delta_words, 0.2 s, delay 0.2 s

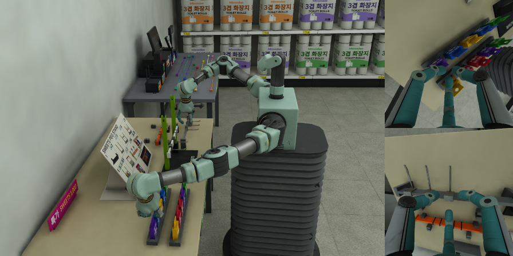R -60 947 2037, 2 98 20, -58 17 -79, 44, tips 0 -30 146, 26 15 146, -26 15 146. L -185 920 1157, 5 87 48, 9 -49 87, 15, tips 0 16 146, 13 -7 146, -13 -8 146. Base. Camera 1052, -1 44 90, 100 3 0

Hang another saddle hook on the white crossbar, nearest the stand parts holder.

R left 3 down 2 away 9 tipaway 1 open 1t500500500i501501500m500500500 L right 0 open 1t500500500i500500500m500500500 B500500500
